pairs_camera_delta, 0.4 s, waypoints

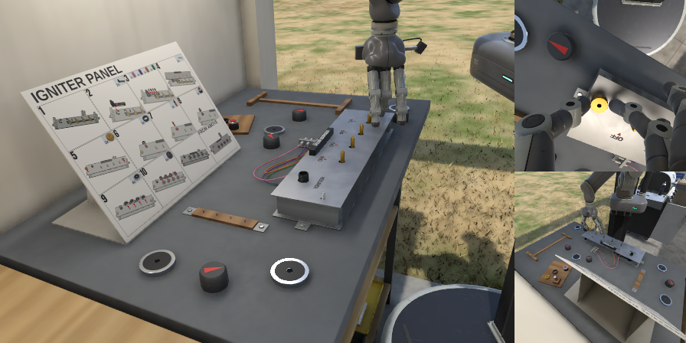R 311 -168 1054, 8 89 46, -4 46 -89, 25, tips 0 -26 175, 30 95 176, 0 23 177, -30 98 175. Base. Camera 428, -8 -89 -46

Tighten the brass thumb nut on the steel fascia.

position x=+0 y=+1 z=+0 rotation rx=-4.0 ry=-46.1 rz=-23.8 grip=+4 thumb thumb_x=+0 thumb_y=-2 thumb_z=+0 index index_x=+0 index_y=+17 index_z=-9 middle middle_x=+0 middle_y=+2 middle_z=+1 ring ring_x=+0 ring_y=+15 ring_z=-9 | base forward=+0 left=+0 turn_left=+0.0
